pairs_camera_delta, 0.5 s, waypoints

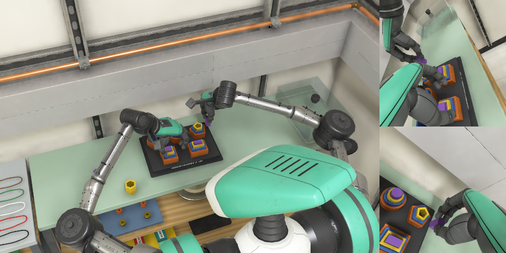R 63 -30 1458, 1 68 73, -28 -70 66, 8, tips 16 36 125, 24 60 125, 6 60 125, -10 43 56, -22 42 51. L -51 69 1386, 4 65 76, -85 42 -32, 48, tips 15 -15 124, 24 -78 125, 6 -79 125, -10 -39 63, -22 -40 58. Base. Camera 1975, 0 -69 -73

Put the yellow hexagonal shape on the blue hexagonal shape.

R: position x=-33 y=-4 z=+11 rotation rx=+1.0 ry=-2.3 rz=-1.8 grip=-8 thumb thumb_x=+0 thumb_y=+17 thumb_z=-6 index index_x=-1 index_y=-8 index_z=-3 middle middle_x=-1 middle_y=-11 middle_z=-5 ring ring_x=+0 ring_y=+0 ring_z=+0 little little_x=+1 little_y=-1 little_z=+1 | L: position x=-86 y=+45 z=-38 rotation rx=+0.3 ry=-14.1 rz=-16.7 grip=-1 thumb thumb_x=+0 thumb_y=+0 thumb_z=+0 index index_x=+0 index_y=+0 index_z=+0 middle middle_x=+0 middle_y=+0 middle_z=+0 ring ring_x=+0 ring_y=-1 ring_z=+3 little little_x=+0 little_y=+0 little_z=+1
